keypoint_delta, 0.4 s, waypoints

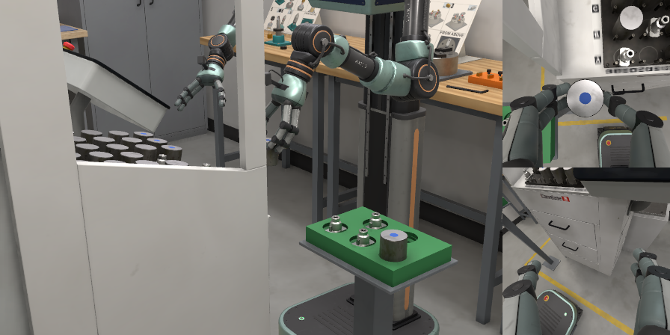R -169 528 2009, -26 57 -78, -91 12 39, 126, tips 0 -75 146, 12 74 147, -12 74 147. L 23 447 1371, -43 86 -29, -50 5 86, 42, tips 0 30 145, 12 -29 146, -12 -30 147. Base. Camera 620, -1 35 94, 100 3 0

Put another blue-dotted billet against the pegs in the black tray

R500500501500500500500501500 L379488559498495515457492531t500469487i500525492m500527492 B500500500
